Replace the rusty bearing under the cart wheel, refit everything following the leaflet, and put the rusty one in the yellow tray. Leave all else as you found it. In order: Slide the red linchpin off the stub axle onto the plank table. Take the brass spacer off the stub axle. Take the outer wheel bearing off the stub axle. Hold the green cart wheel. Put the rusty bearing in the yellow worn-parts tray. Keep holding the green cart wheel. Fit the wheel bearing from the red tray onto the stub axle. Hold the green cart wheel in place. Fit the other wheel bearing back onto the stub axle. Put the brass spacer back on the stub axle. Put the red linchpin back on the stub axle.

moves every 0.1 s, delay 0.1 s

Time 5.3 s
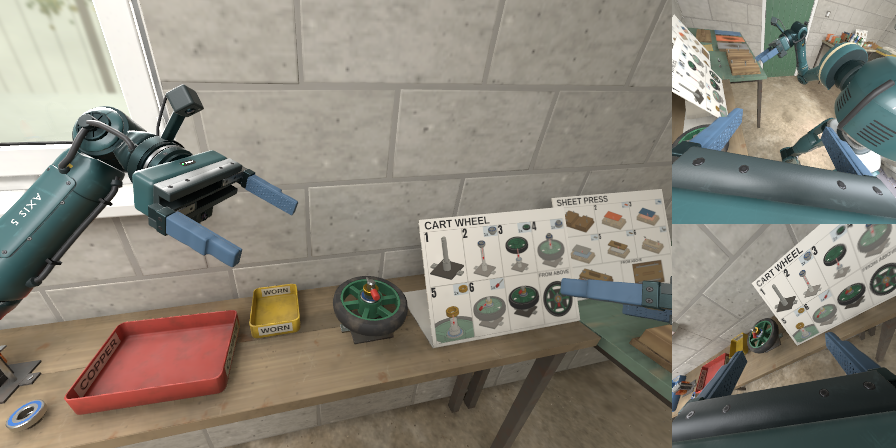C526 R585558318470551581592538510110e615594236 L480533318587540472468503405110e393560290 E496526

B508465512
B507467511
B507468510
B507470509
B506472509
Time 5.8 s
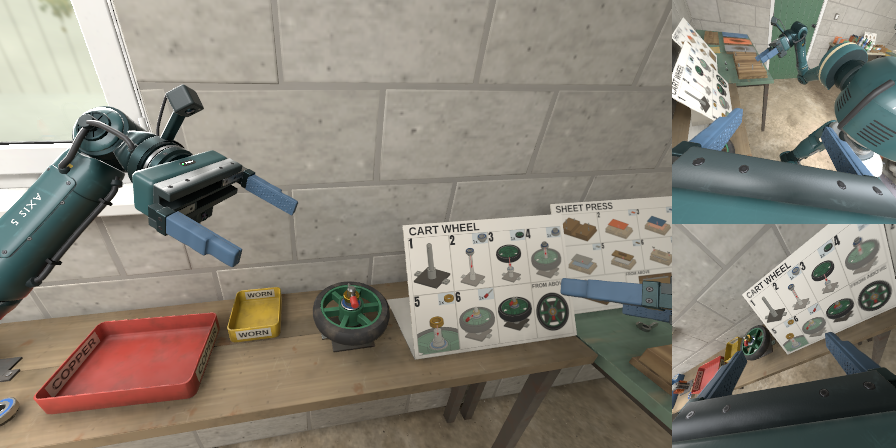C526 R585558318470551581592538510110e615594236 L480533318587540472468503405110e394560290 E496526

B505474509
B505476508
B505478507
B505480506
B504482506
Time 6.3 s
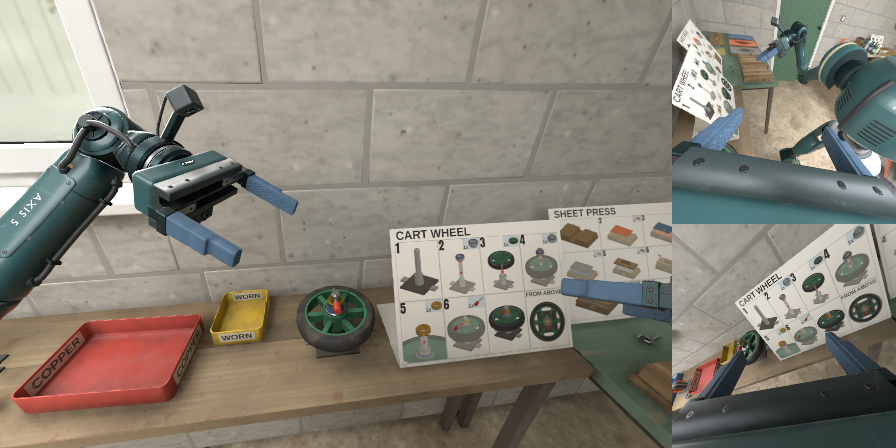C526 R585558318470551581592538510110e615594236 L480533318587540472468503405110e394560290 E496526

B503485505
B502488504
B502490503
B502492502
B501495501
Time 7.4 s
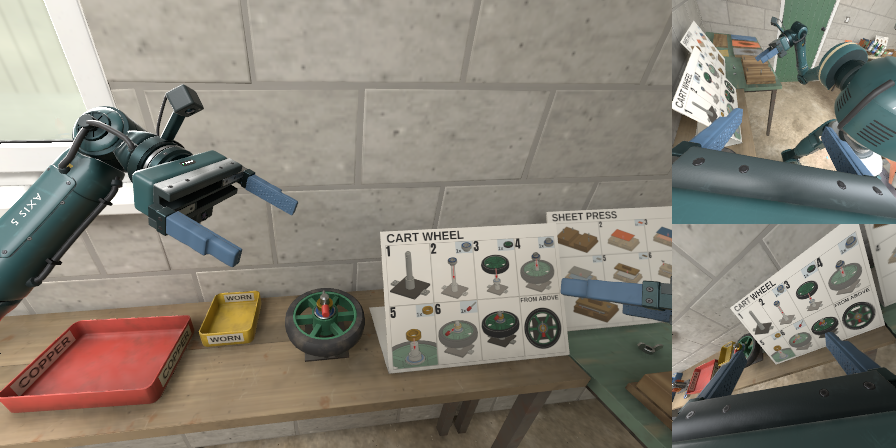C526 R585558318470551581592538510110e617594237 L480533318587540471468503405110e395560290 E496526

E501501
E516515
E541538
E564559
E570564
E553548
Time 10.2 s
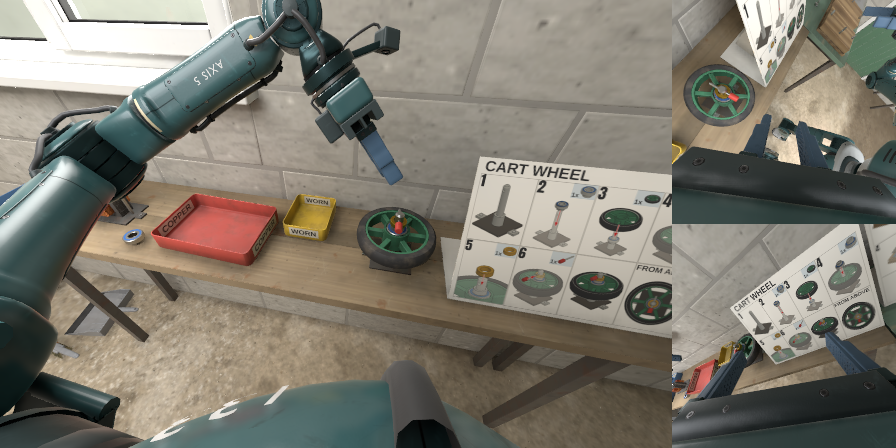C543 R608552289497551586590538481110e613589202 L520550332557579479509469405036e424541325 E514543

L507516508500483510500
L506515508501483510500
L507516508501483509500
L508518509501482509500
L509519509501482508500
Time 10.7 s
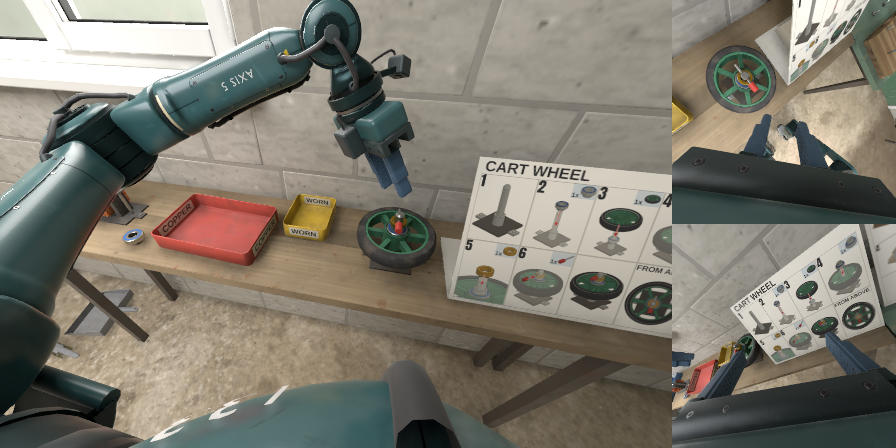C543 R608552289497551586590538481110e613589202 L524559336545589495544473414036e430537327 E514543

L508519509502482508500
L508519509502482507500
L507517509502482506500
L505516508503481506500
L504515507504481506500
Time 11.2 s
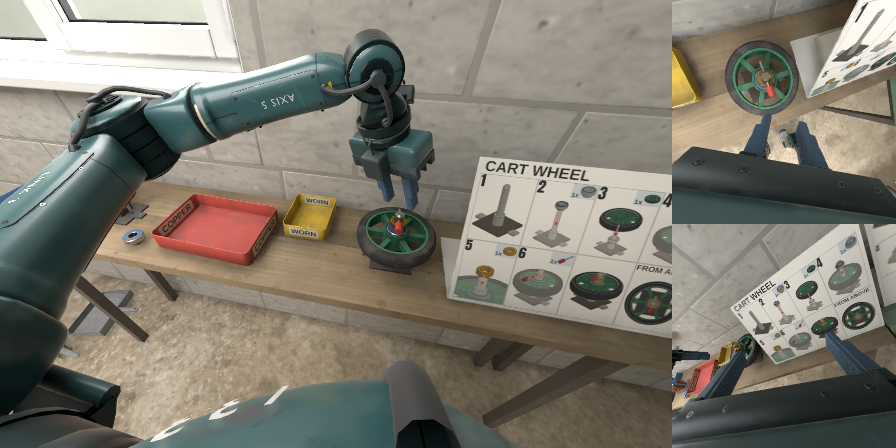C543 R608552289497551586590538481110e613589202 L528569341531594510573483433036e438535328 E514543

L504513507505482505500
L503512507505482505500
L501511507505481504500
L500510506505482504500
L500509505504486503500
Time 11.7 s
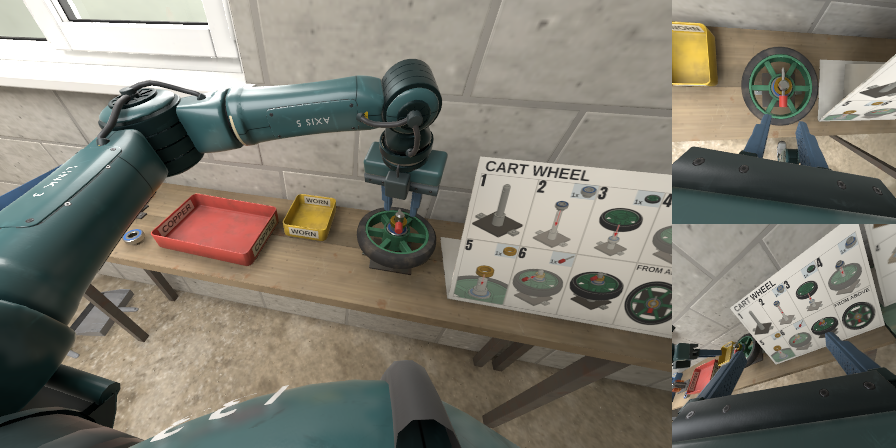C543 R608552289497551586590538481110e613589202 L530576345516595526592495462036e446533328 E514543

L500510505504490502500
L500513505503494501500
L500513505501497500500
L500509503
hold
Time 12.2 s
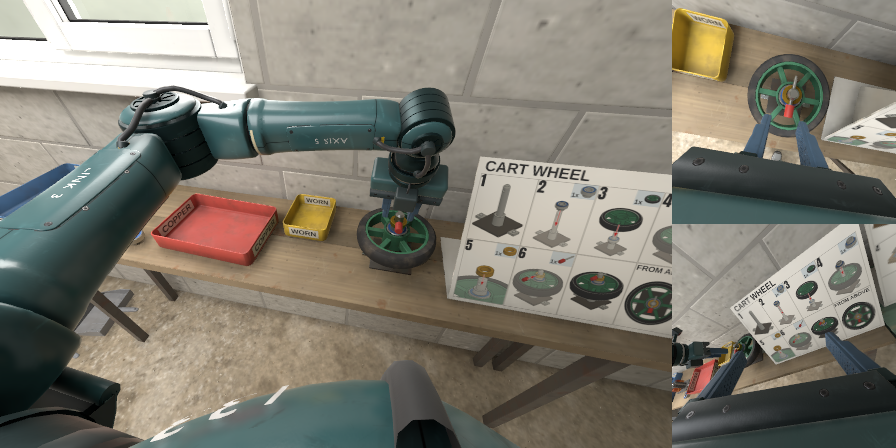C543 R608552289497551586590538481110e613589202 L530582347507594533598500478036e451535328 E514543

L500500500500500500500
hold
L501501501
L504508503
L507516506
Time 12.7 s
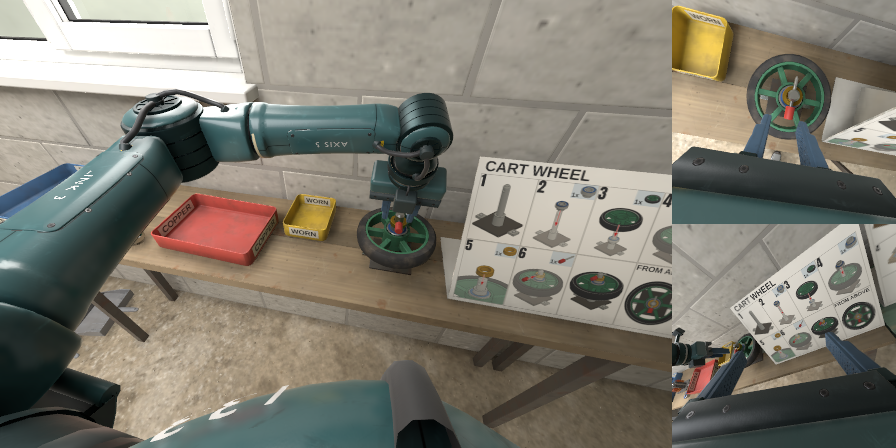C543 R608552289497551586590538481110e613589202 L530583348508594533598500479036e451535328 E514543

L507519508
L506519507
L504516506
L502512504
L501506502
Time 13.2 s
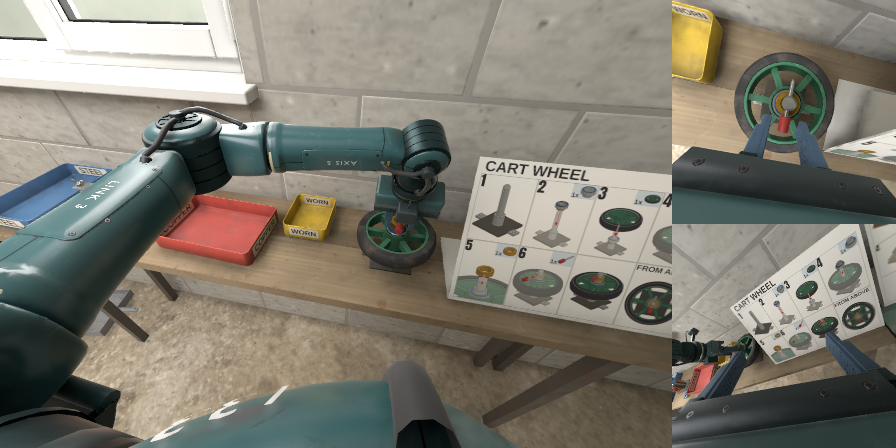C543 R608552289497551586590538481110e613589202 L533593351507594533598500479036e454540328 E514543

hold
L500500500
L500500500500500500464
hold
hold
hold
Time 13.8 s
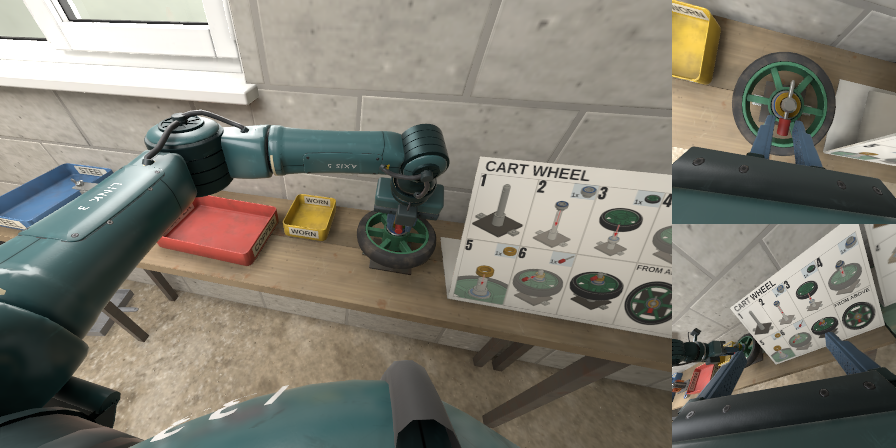C543 R608552289497551586590538481110e613589202 L533594352507594533598500479021e454541328 E514543

hold
hold
L500500499
L499500496
L498500492
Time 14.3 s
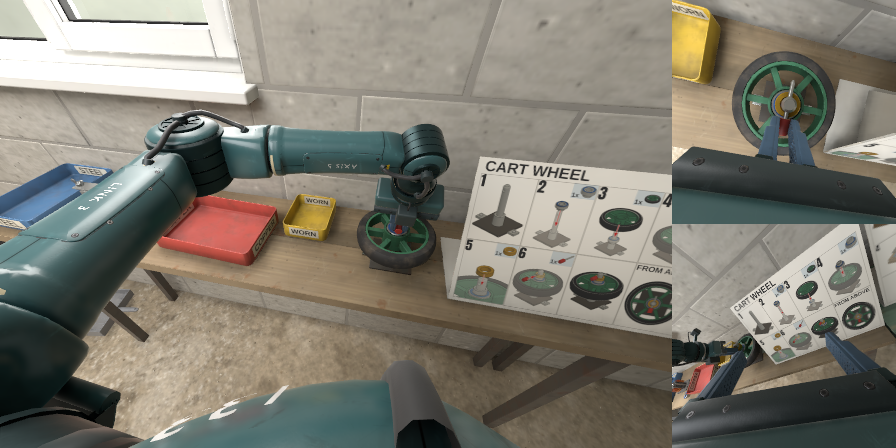C543 R608552289497551586590538481110e613589202 L533594351507594533598500479014e454541328 E514543

L496500483e496496501
L494500475
L494500474
L495501479
L497501488
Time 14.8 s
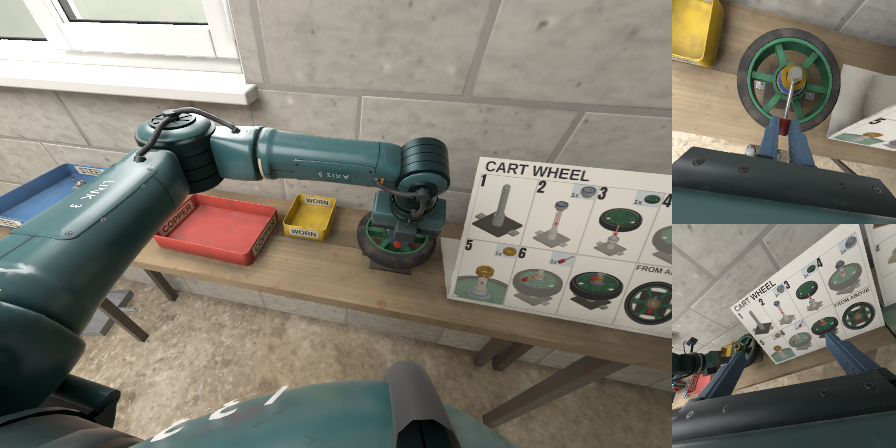C543 R608552289497551586590538481110e613589202 L531593341508594534598500478014e452540328 E514543

hold
hold
hold
L490500498
L477500495499500500500
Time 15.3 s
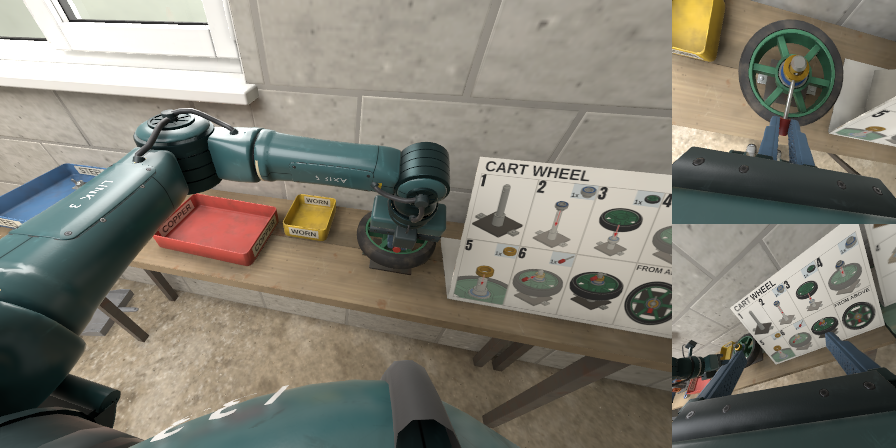C543 R608552289497551586590538481110e613589202 L530594339507594533598500479014e451540328 E514543

L462500494498500501500
L454501493497500501500
L455506492
L462514492497500501500
L475527495497500501500
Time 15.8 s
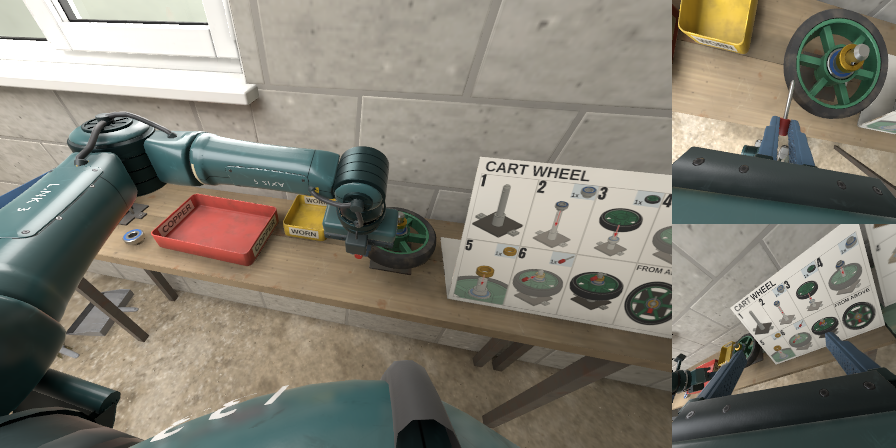C543 R608552289497551586591538481110e613589202 L510595336507595531598500478014e433541327 E514543

L486538498
L494547498498500501500
L498547499e502522498
L500536499499500500500e503514499
L500522500
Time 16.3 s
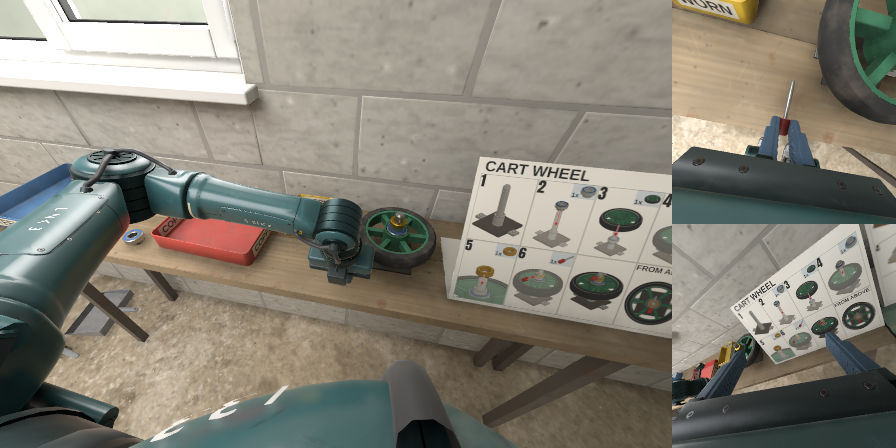C543 R608552289497551586590538481110e613589202 L504617335505596527598501479014e427551325 E514543

L500513500
L500511500
L500508499
hold
hold
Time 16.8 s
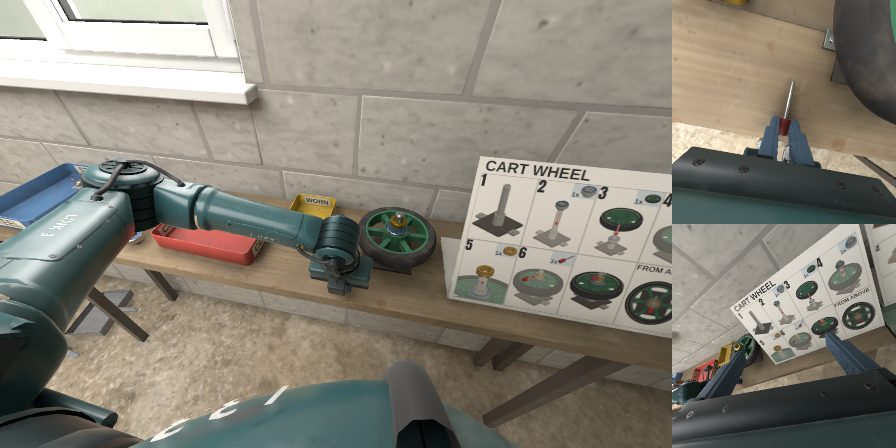C543 R608552289497551586590538481110e613588202 L504623335506596527598500479014e427554325 E514543

L500499500500500500516
hold
hold
hold
L500499501500500500526
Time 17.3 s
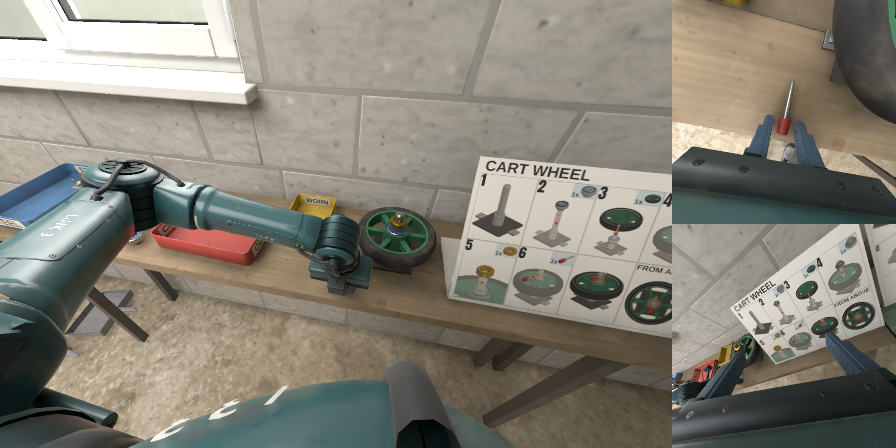C543 R608552289497551586590538481110e613588202 L504623335506596527598500479030e427554325 E514543

L500490501
L500477500500501500500
L501463500501505499500
L502454501502508499500
L503449502503510499500
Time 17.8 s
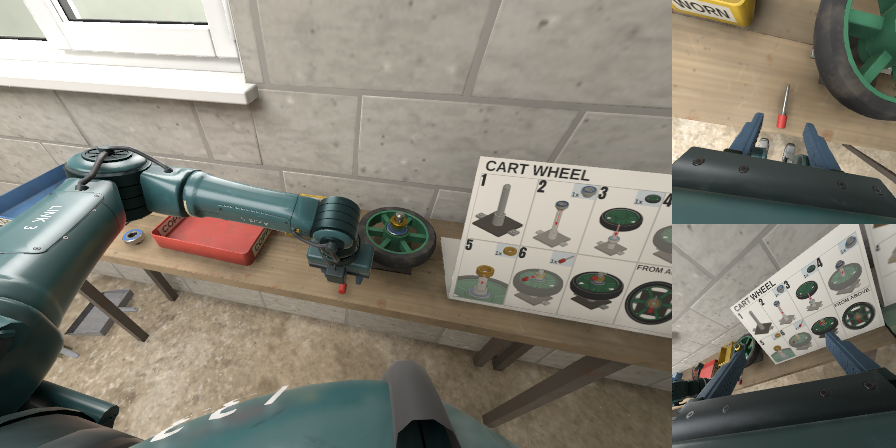C543 R608552289497551586590538481110e613588202 L504611335508596528597500474056e426550325 E514543

L504448503503510499500
Re500499500 L508453506503510498500e498474500
L514462511503511498500
L525476519503511498500
L534487526503511499500
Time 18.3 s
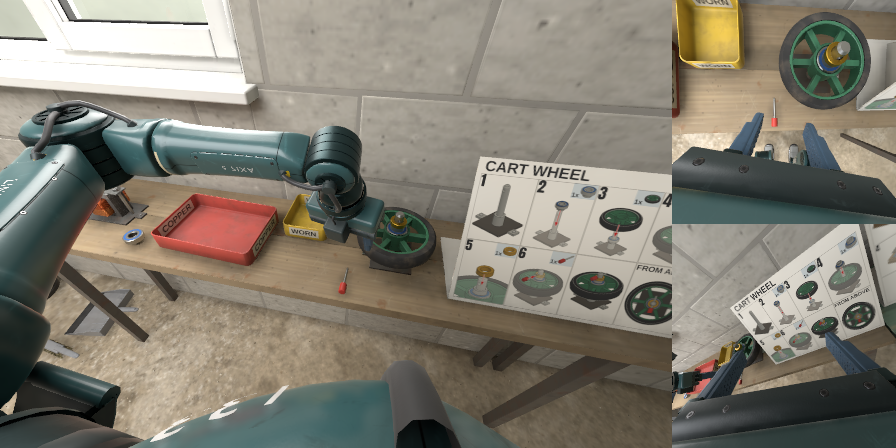C543 R608552289497551586590538481110e613588202 L509587338517594531590499456056e424537325 E514543

L540496531504510499500
L543500533504510498500
L542504532504510498500
L538508530504509498500
L526515523503506499500
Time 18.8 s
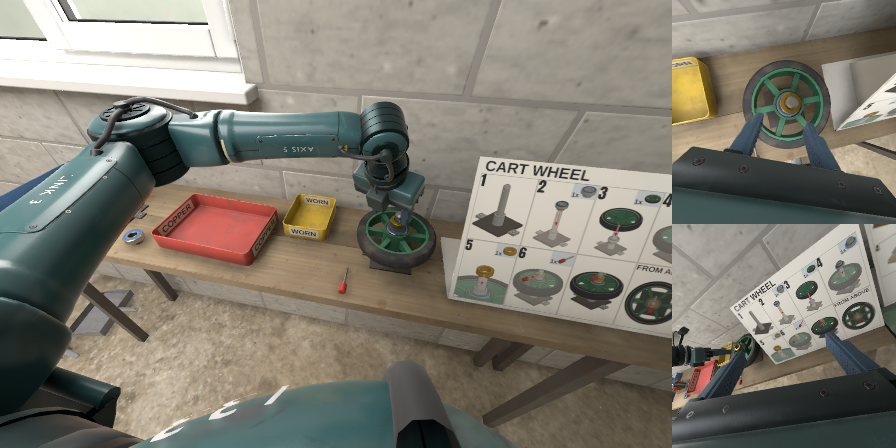C543 R608552289497551586590538481110e613588202 L530586354525591532580500440056e440537328 E514543

L513519513
L504519505
L501516501500500499500
L500509500
hold
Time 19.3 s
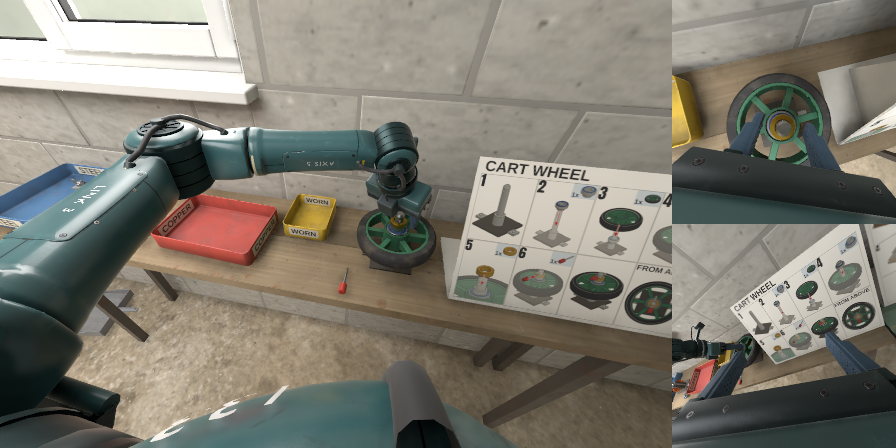C543 R608552289497551586590538481110e613588202 L536595359526591532578500437056e447542328 E514543

hold
L500500500500500500460
L500500500500500500460
L500500500500500500460
L500500500500500500460
L500500500500500500463
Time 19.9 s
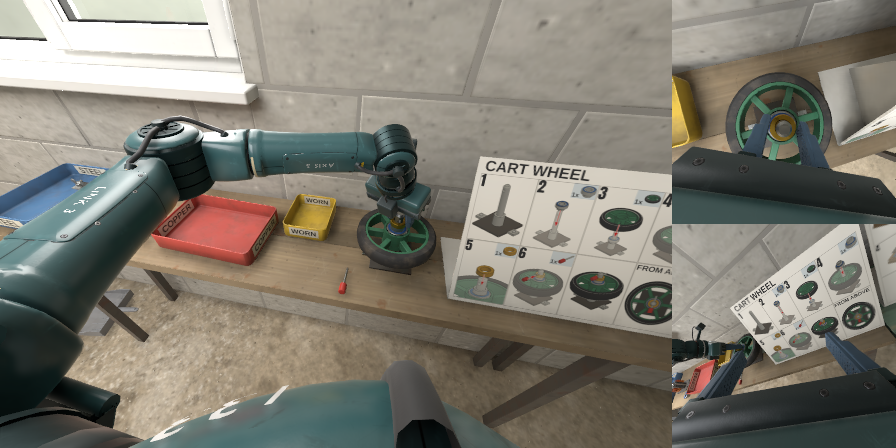C543 R608552289497551586590538481110e613588202 L536595359527591533578500437036e447543328 E514543

hold
L500499500
L500493500
L500484500
L500475500e501484500
L500473500
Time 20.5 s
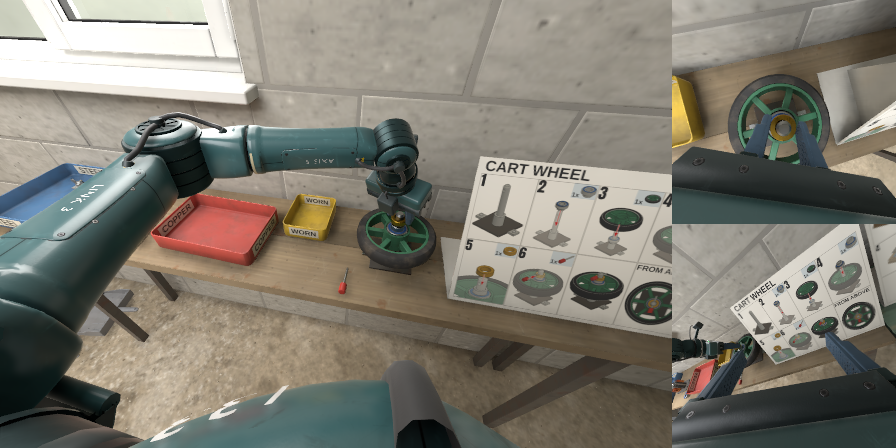C543 R608552289497551586590538481110e613588202 L536592359527591533578500437035e447541328 E514543

L500482500
L501493500
hold
L500500500
L499500499
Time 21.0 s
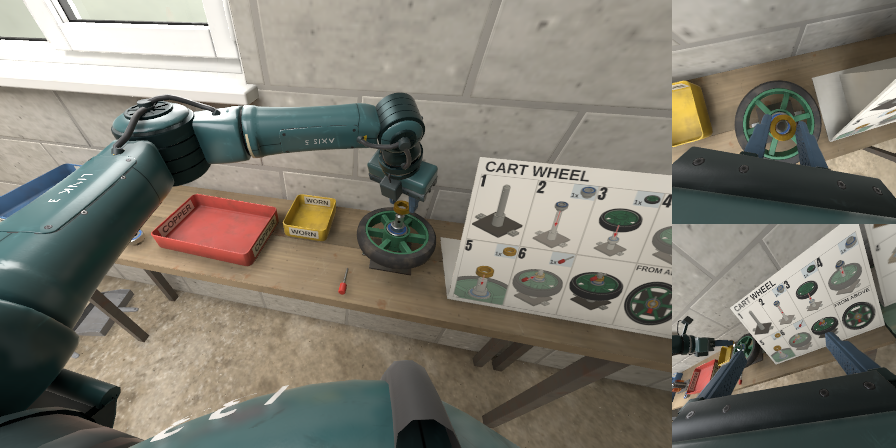C543 R608552289497551586590538481110e613589202 L536585359527591532577500437035e447537328 E514543

L495500491
L490501481
L484504470500501500500
L481508462500502500500
L479513458499502500500
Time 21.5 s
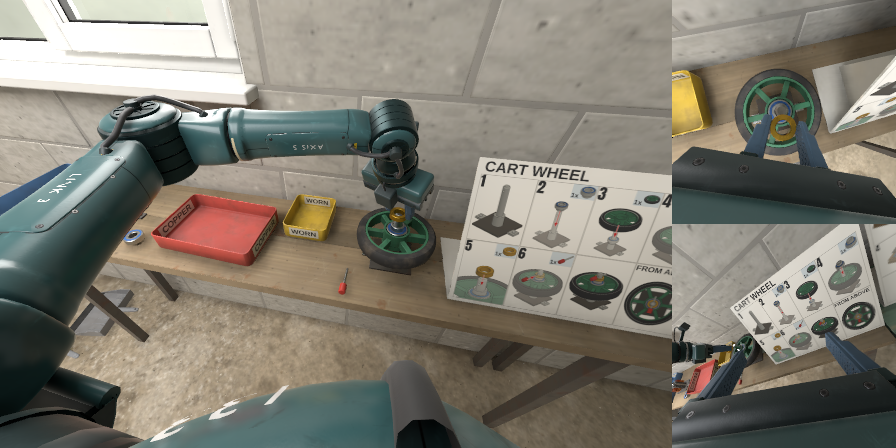C543 R608552289497551586590538481110e613589202 L532585352527590533577500436035e442537328 E514543

L480517459499502501500
L483523467499502501500
L488530476499502500500
L493539486499502500500e494517499
Re501500501 L497544494500502500500
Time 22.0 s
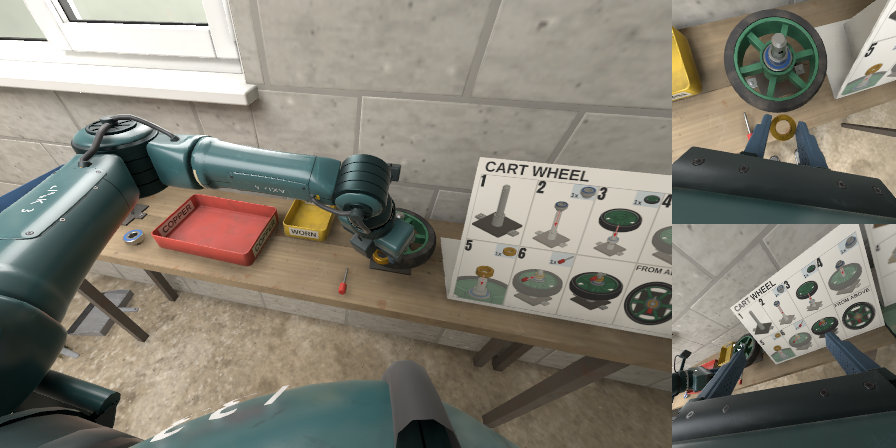C543 R608552289497551586590538481110e613589202 L523596334528591532575500434035e433542327 E514543

L499547497500502500500
L500547498500502500500
L499536499
L500521500
L500512500
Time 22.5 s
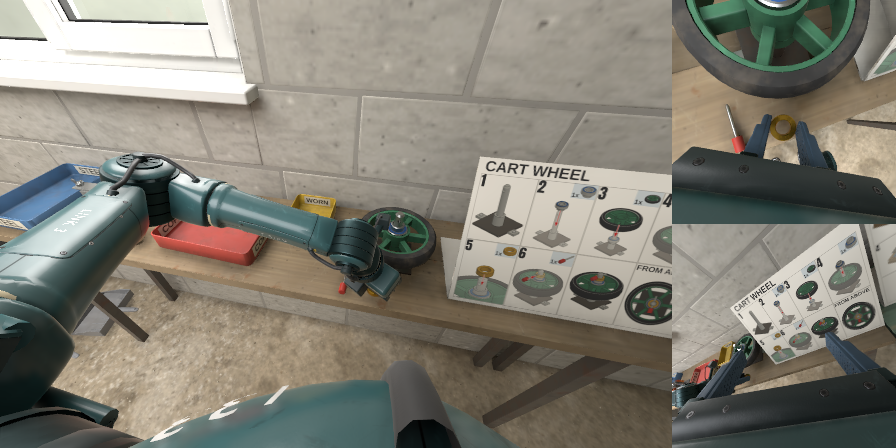C543 R608552289497551586590538481110e613589202 L522619332529591531573500431035e433553326 E514543

L500511500
L500506500
hold
hold
L500501500500500500517
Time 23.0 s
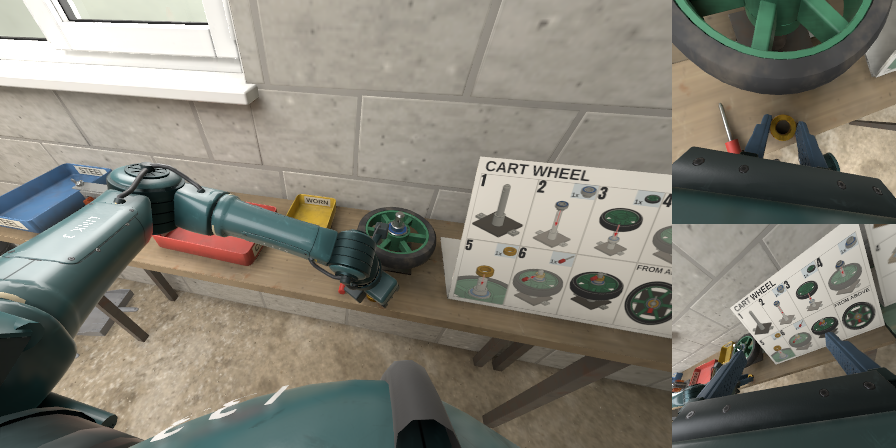C543 R608552289497551586590538481110e613589202 L522623332529591531573500432035e434556326 E514543

hold
hold
hold
L500494500
L500484500
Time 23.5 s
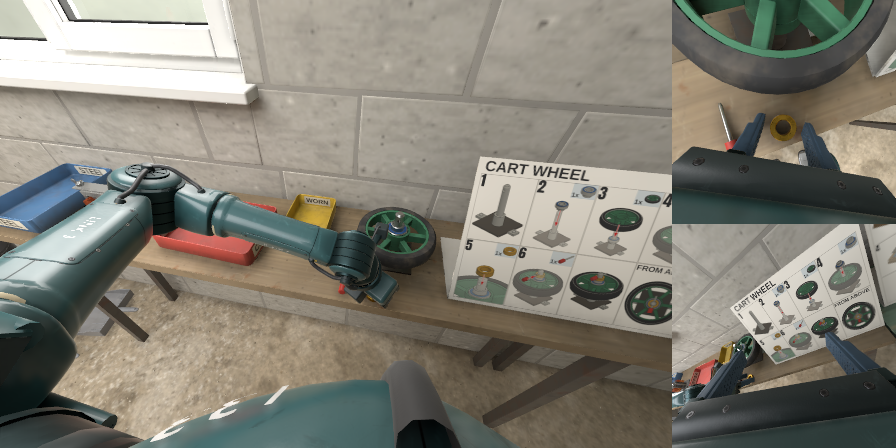C543 R608552289497551586590538481110e613589202 L522623332529591531573500432052e434556326 E514543

L500472501
L500461501500499500500
L500453501500498500500
L501449501500498500500e499469503
L502451504
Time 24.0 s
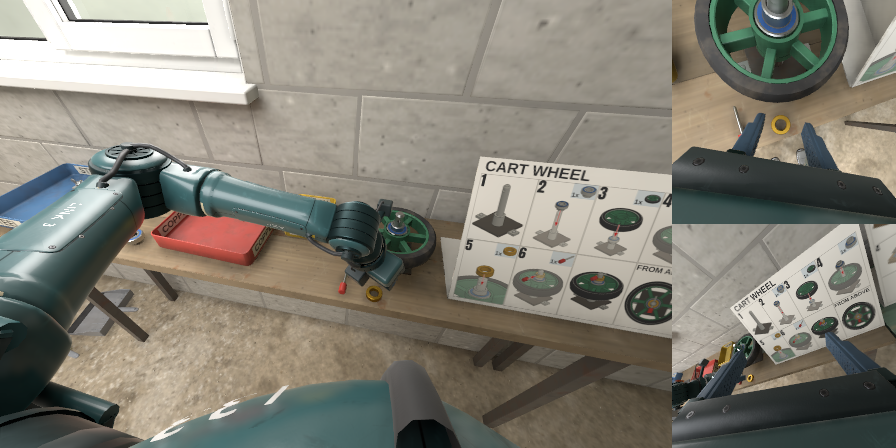C543 R608552289497551586590538481110e613589202 L522607332529590531574500433052e432548327 E514543

L505455509500498500500
L508467518
L513478528500498501500
L518490537500498500500
L522497543500498500500
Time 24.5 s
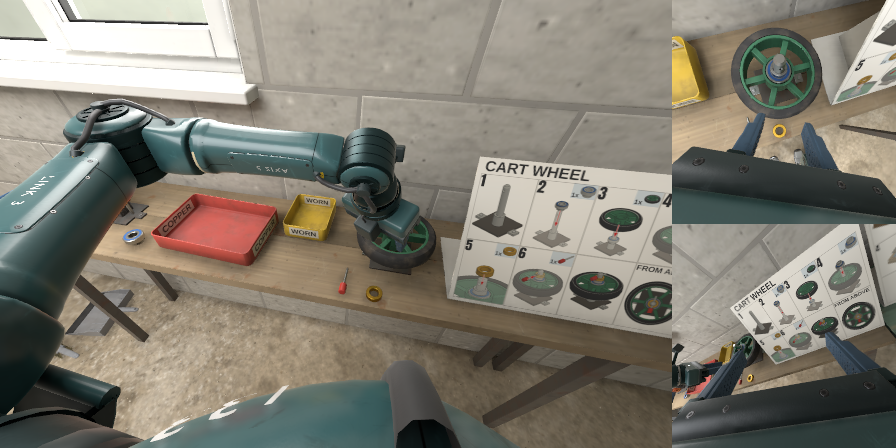C543 R608552289497551586590538481110e613589202 L525586339527591532576500435052e435537327 E514543

L521505542501498500500
L517513534
L512520524
L507524513
L504523505
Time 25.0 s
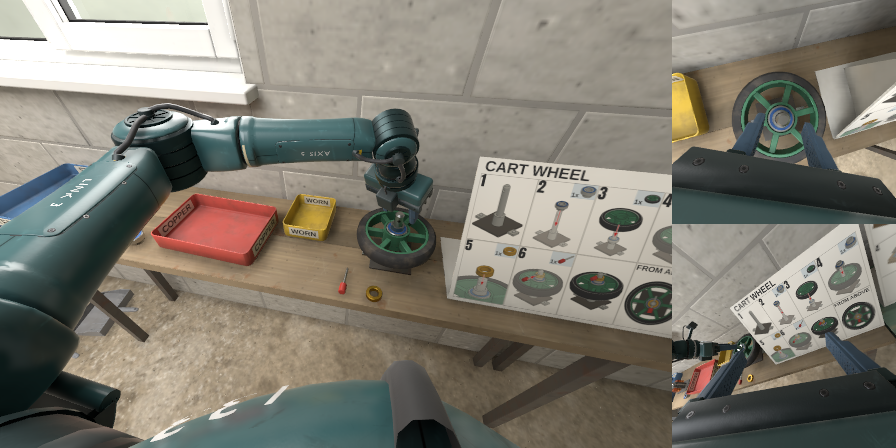C543 R608552289497551586590538481110e613589202 L535590358526591532577500437052e446540328 E514543

L502519502
L500512500
hold
L500501500
hold
